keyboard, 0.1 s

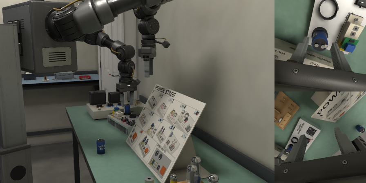R 51 178 1317, 0 100 0, -26 0 -97, 60. L -61 385 1599, 0 100 1, -85 0 -53, 47. Base. Camera 490, 0 19 98, 100 1 0

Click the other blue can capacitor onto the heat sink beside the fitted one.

L> a5 r6 s8 z9
